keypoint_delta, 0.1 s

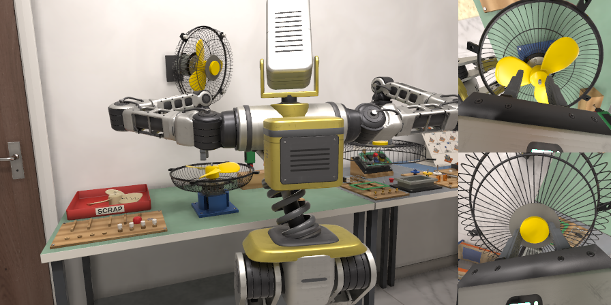R 567 170 1207, 0 100 0, -82 0 58, 54. L -98 195 1168, 0 100 -1, 9 1 100, 45. Base. Camera 407, -1 16 99, 100 4 0

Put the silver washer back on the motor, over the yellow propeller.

R500499500492501506508501494 L500500500500500500500500500 B500500504
